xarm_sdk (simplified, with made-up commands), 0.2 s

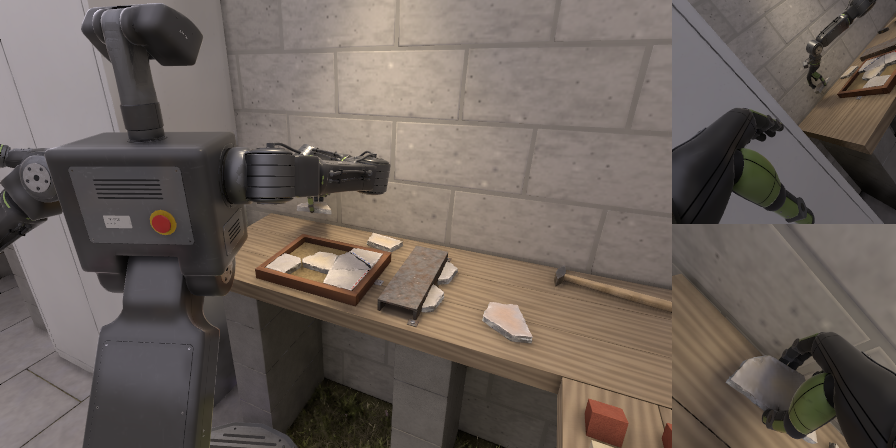R 607 -208 106, -1 -1 -100, 99 -17 -1, 54, tips 15 12 124, 24 81 125, 7 82 125, -9 41 58, -21 40 53. L 300 439 283, 28 -38 -88, -51 72 -47, 96, tips 15 12 123, 21 -106 124, 4 -106 125, -13 -107 122, -28 -104 102. Base. Camera -665 -415 603, 91 10 -41, 10 -100 -2
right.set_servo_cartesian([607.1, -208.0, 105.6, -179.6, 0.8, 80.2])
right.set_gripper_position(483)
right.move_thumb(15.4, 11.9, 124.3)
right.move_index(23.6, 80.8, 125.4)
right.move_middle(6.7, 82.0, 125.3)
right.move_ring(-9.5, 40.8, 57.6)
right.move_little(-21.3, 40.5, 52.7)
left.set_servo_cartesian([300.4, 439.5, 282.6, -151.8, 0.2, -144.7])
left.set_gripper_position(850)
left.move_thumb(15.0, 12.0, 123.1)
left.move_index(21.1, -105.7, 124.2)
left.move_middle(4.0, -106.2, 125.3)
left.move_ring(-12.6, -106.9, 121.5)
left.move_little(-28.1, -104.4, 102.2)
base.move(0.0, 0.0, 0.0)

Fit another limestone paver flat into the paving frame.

right.set_servo_cartesian([594.9, -211.2, 111.3, -179.4, 0.4, 92.7])
right.set_gripper_position(352)
right.move_thumb(18.3, 52.5, 112.5)
right.move_index(22.4, 60.1, 121.6)
right.move_middle(6.0, 60.1, 119.5)
right.move_ring(-10.0, 41.8, 56.4)
right.move_little(-21.1, 41.0, 51.8)
left.set_servo_cartesian([300.7, 439.4, 282.8, -151.8, 0.2, -144.7])
